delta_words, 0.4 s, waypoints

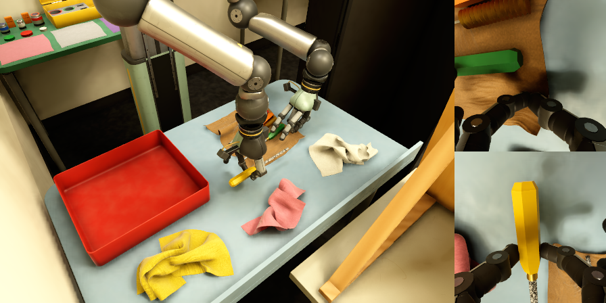R 51 656 580, 1 100 0, -61 1 79, 15, tips 0 -18 144, 23 78 145, 0 15 146, -23 78 145. L 217 696 806, -21 97 -15, 80 26 54, 0, tips 0 6 143, 23 -78 145, 0 -5 147, -23 -78 145. Base. Camera 714, -1 70 71, 100 2 0

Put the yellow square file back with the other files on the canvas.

R left 2 up 14 away 71 tipaway 1 ccw 4 tipright 1 close 15t500514494i500501499m500481492r500501500 L left 1 down 2 away 1 tipaway 0 open 1t500489494i500500500m500523487r500500500 B500500500
